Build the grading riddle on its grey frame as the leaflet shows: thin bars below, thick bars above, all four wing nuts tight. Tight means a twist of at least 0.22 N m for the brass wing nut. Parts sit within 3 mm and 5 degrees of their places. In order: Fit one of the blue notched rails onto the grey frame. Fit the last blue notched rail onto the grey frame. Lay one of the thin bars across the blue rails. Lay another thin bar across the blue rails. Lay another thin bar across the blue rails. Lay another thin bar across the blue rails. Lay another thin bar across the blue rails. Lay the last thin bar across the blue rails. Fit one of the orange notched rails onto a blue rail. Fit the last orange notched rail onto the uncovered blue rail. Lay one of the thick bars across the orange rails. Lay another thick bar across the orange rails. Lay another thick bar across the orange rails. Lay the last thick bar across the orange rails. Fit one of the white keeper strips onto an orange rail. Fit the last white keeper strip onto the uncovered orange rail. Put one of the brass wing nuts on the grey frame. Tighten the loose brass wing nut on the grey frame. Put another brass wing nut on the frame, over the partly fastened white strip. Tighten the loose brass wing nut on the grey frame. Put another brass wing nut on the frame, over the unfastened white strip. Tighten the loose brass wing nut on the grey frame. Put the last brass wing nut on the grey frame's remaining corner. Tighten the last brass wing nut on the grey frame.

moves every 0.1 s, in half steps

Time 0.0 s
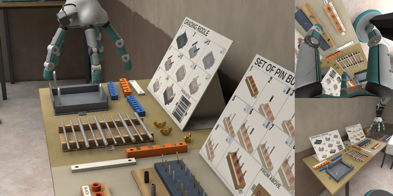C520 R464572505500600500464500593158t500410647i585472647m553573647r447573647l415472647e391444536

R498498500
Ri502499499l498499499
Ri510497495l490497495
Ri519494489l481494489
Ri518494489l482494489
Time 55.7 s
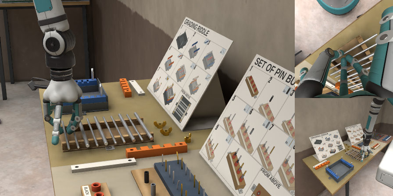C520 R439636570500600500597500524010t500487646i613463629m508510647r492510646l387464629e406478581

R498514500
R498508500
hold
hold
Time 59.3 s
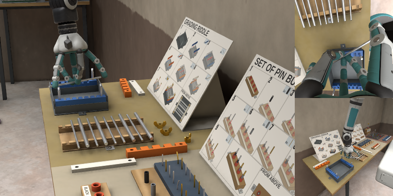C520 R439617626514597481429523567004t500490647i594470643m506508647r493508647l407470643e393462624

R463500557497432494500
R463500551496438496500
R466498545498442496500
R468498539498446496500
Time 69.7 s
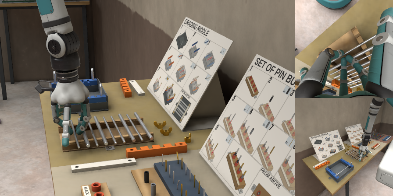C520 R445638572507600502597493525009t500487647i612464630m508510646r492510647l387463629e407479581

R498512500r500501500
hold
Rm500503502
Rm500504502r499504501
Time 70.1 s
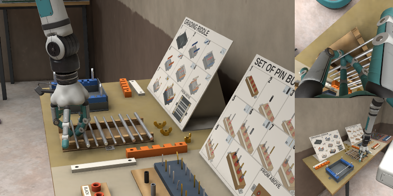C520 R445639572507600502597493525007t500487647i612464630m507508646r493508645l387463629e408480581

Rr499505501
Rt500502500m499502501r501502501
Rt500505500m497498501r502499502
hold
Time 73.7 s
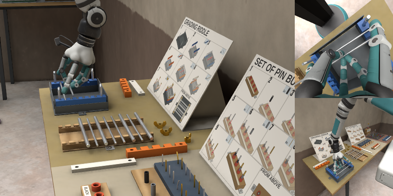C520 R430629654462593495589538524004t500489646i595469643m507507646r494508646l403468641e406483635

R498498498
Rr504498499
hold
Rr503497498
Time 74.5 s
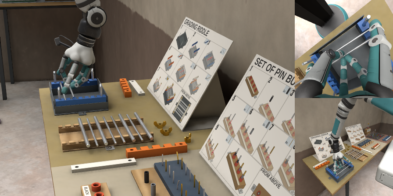C520 R431629654463593495589537524004t500489647i595469643m507507646r494508646l403468641e406483635

hold
R498498496
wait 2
R497506494504502500500
R493512491
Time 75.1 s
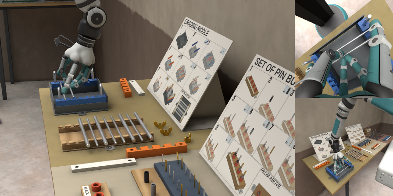C520 R430630653462593496590537524004t500489647i595469643m507507646r494508646l403468641e407484634

R495512491504502500500
R499510494
R501506492
R499502494498500500500
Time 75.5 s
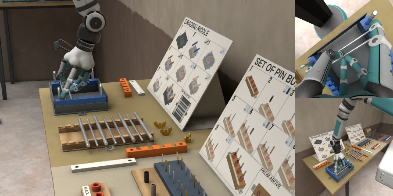C520 R430632652462593498590537524004t500489647i595469643m507507646r494508646l403468641e408485633

R498500496496500500500
R498502498496500498500
R500502498496500498500
R498502498496500500500t500504498m495496496
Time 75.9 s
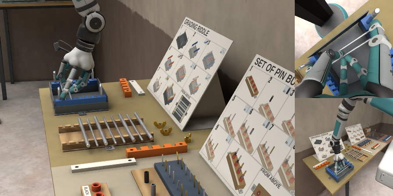C520 R430633652463593495590537523004t500489647i595469643m507507646r494508646l403468641e408486634

R498502498496500500500
R498502498
hold
hold
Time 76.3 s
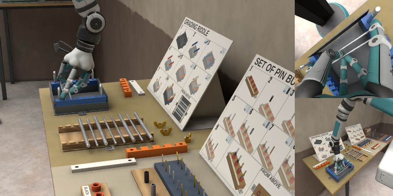C520 R430634652463593494590537522004t500489647i595469643m506507646r494508646l403468641e408486635

hold
Rt500502499m497498498r501499499
Rt500499500m500499500r500499500
R500492498m500501500r500501500
R504482498t500499500m500501500r500501500
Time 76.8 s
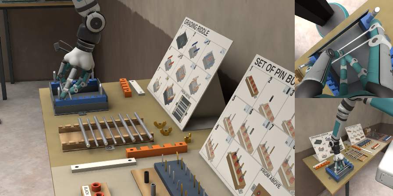C520 R430633652463593494590537522007t500488647i595469643m507508646r493509646l403468641e408486635

R506464499
R506444499i502499499l498499499
R507436485500500498500i510497493m500501500r500501500l492497494
R512440459501500494500i511496492l491497493
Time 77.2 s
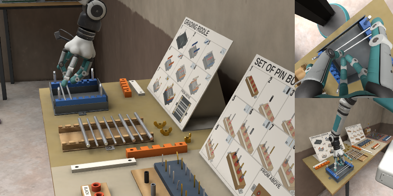C520 R432622650464593494591536522008t500488647i600467639m508509646r492509646l398467639e404479633

R521458430501500490500t500499500i512496490m500501500
R527482408501500486500i509497492m500501500l491498493
R530502398503500486500i506498495l493498494
R532506397503498484500i504499497
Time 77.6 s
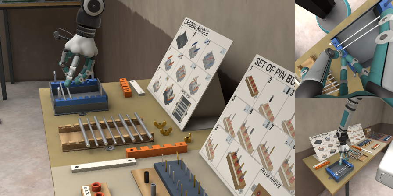C520 R438619631473596496594527523009t500487647i611464630m508510646r492510646l389464631e403472622

R530508396501498484500
R530506398501500484500l497499497
R530506396501500484500
R532506397501500484500
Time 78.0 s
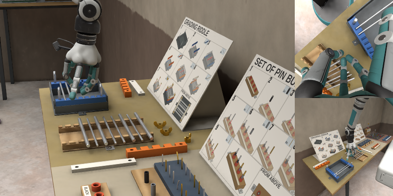C520 R444621612483599498596517524010t500487647i613464629m508510646r492510646l389464631e404470609

R532508397501498484500l498499498
R530508398502498482500
R529506402501500484500
R527504408501500486500
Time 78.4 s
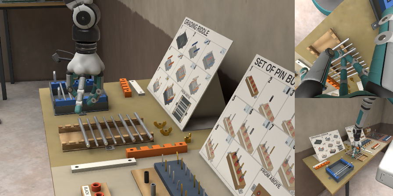C520 R452623588496600500597504525010t500487647i612464629m508510646r492510646l387463629e405471596

R524504420501500486500
R518504435501500488500
R512504455501500492500
R507502471
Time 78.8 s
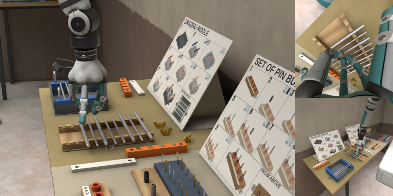C520 R457624576503600501597497525010t500487647i613464629m508510646r492510646l387463629e405473587

R503498484
R501498494500500498500
hold
hold
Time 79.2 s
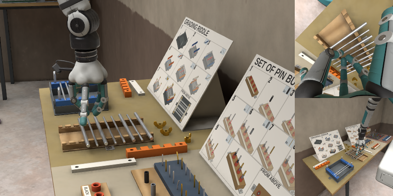C520 R457624574504600501597496525010t500487647i613464629m508510646r492510646l387463629e405473586

hold
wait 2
R496498504
hold
hold
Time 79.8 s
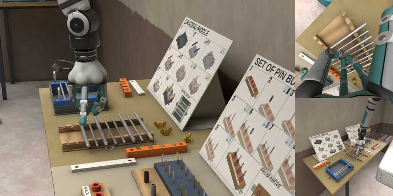C520 R457624575504600501597496525010t500487647i613464629m508510646r492510646l387463629e405473586

hold
R498508500
R500520500
R500528502
R500530502
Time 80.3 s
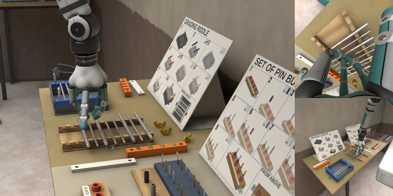C520 R457628575503600501597496525010t500487647i613464629m508510646r492510646l387463629e407476586

R500532502498500500500
R498532502
R498526502
R500520502
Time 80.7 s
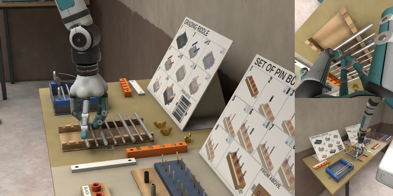C520 R457634575503600501597497525010t500487647i613464629m508510646r492510646l387463629e410481585

R500518502
R498516500
R498512500
R498510500
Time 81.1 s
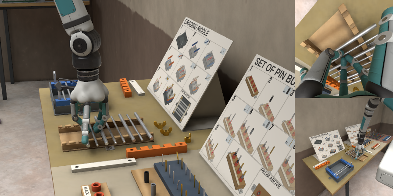C520 R457638575503600501597497525008t500487647i613464629m508509646r493509646l387463629e411484585

R498508500m500502501r500502501
Rm500503502r499504502
Rm500504502
Rm500505502r499505502
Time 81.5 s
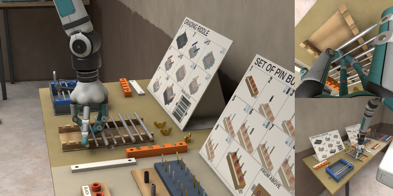C520 R457638575504600501597496525006t500488646i613464629m507508645r493508645l387463629e412484585

Rr499506502
Rt500501500m499502501r501502501
Rt500505498i497501503m497499499r502499499l503501502
Ri494502505m497498499r503498499l506502505
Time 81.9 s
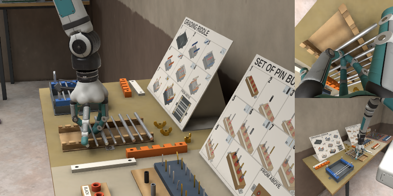C520 R457638575504600501597496525005t500489646i612464630m507507645r493507645l388463630e412484585

Ri494502505l507502506
R500500500i494502505l504502504
R498492500i494502505l502501501
R498480502i494502505l501501501
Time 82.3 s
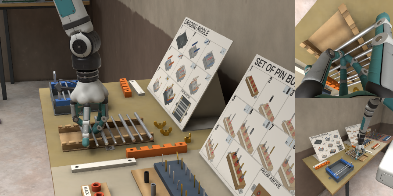C520 R457638575503600501597496525004t500489646i606466635m507507646r493507645l396466637e411484585

R498460502t500505497m497498498l502501501
R495446514500500502500i498500501l504501503
R486446545499500506500i500500499l503501502
R479456576499500512500t500497503i512496490m499501501r501501501l489496490
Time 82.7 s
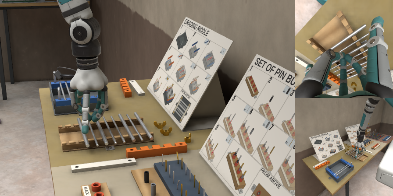C520 R456629579502600500597498525001t500493644i599468641m506506645r493507645l400468640e407476589

R473468598499498516500t500500503m498499501r503499501
R470480610498498518500m497498501
R469486612498500518500t500504500m496496502r505496502
R469484612499500516500t500501499m495496501
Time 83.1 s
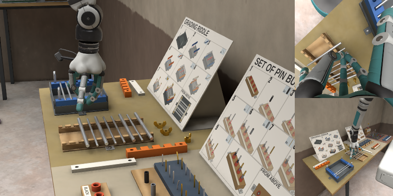C520 R450624602490599498596510525001t500493647i612464630m507506649r493507649l388464629e406473603

R473486594501500514500t500506497i499500501m495495496r505495496l500500501
R485492551501500508500t500507496i495502504m494494493r506494493l503501503
Rt500505498i494502506m495498495r504497495l506502505
Rl506502505
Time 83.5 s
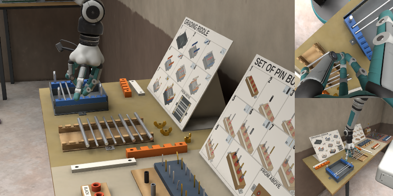C520 R447622614483599498595517525000t500495646i608465634m506506648r494506648l391464632e406472610

Ri495502504l506502505
R498500498r505496497
R498498500l505502504
R501498492t500501499i500500499m496497497r504497497l502501501
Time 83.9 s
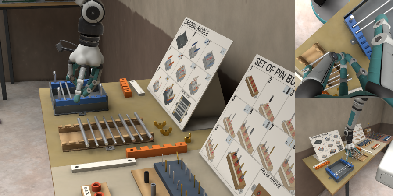C520 R447622614483599498595517525000t500496646i604467637m506507648r493507648l396466636e406472610

R504500478500500498500t500498500i505498496m498499498r502499498l496499497
R510502457501500494500t500494501i509497493m500502499r500502499l491497493
R514502437501500492500t500494501i508497493r500502499l491497493
R520502419501500490500t500495501l494498495
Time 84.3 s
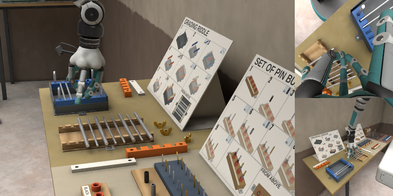C520 R449623606487599499596513525004t500491646i612464631m507508647r493508647l390464632e406472605

R523504406501500488500
R525504402501500486500
R523504408501500488500i502499498
R517504423499500490500
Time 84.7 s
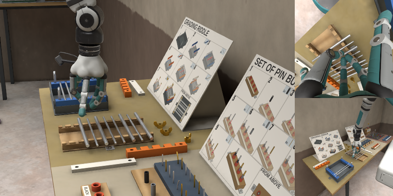C520 R455624586495600500597505526007t500489647i608465633m507509647r493509647l387464629e406473593

R514502439499502492500
R510500455499502494500i504499496
R505500470500500496500
R501500486i503499498
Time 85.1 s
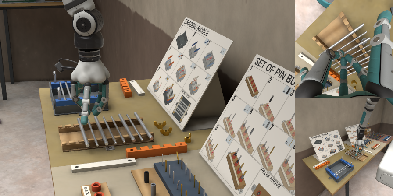C520 R457624576499600500597500525007t500488647i608465633m507509647r493509647l387464629e406475587

hold
R498498500i504499496
hold
R498498500
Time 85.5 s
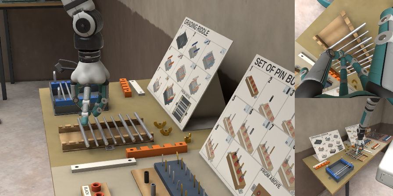C520 R457625575500600500597500525007t500488647i612464630m507509647r493509647l387464629e406475587

hold
hold
R498506500
R498516500
R498524500
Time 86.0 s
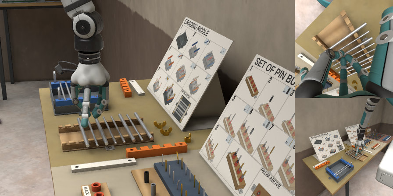C520 R457626575500600500597500525007t500488647i613463629m507509647r493509647l387464629e407476587

R498528500
R498532500
R498532500
R498528502
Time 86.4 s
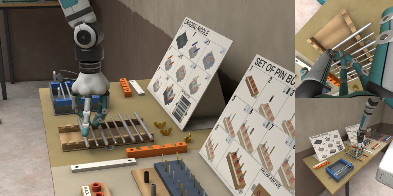C520 R457633575499600500597500525007t500488647i613463629m507509647r493509647l387464629e410481586

R498522500
R498518500
R498516500
R498514502
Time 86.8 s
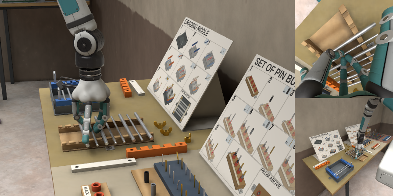C520 R457638575499600500597500525006t500488647i613463629m507508647r493508647l387464629e412484585

R500512500
R500510500m500503501r501503501
Rm500504501
Rt500502499m500505501r500505501
